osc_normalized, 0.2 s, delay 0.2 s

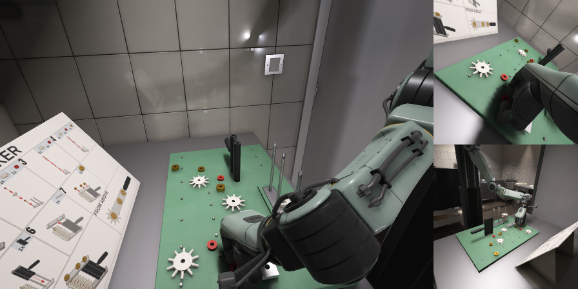R 609 237 18, 10 3 -99, 32 -95 0, 7, tips 22 36 129, 24 72 131, 8 53 89, -14 48 79. Base. Camera 631 481 422, 2 -89 -46, -100 0 -4

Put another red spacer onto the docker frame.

[0.000, 0.000, 0.000, 0.000, 0.000, 0.000, 1.00, 0.000, 0.006, 0.000, 0.000, -0.007, -0.001, 0.000, 0.001, -0.022, 0.000, 0.000, -0.016, 0.000, 0.000, 0.000]
